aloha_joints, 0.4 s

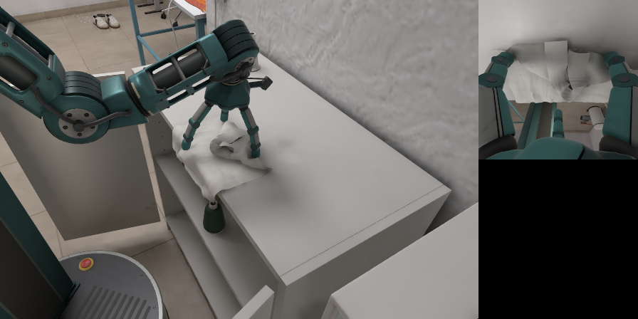R joints -36 24 87 37 -99 124, 386 297 821, -11 -9 -99, 24 -97 6, 148, tips 0 -84 152, 74 43 152, -73 42 152. Torso joints 657. Camera 570 -262 1287, -19 72 -67, 97 26 1
[-0.621, 0.415, 1.522, 0.640, -1.733, 2.171, 1.00, 0.000, -0.084, 0.152, 0.074, 0.043, 0.152, -0.073, 0.042, 0.152, 0.657]

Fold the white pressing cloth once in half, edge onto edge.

[-0.611, 0.361, 1.604, 0.646, -1.768, 2.185, 1.00, 0.000, -0.085, 0.152, 0.072, 0.042, 0.153, -0.073, 0.042, 0.153, 0.656]
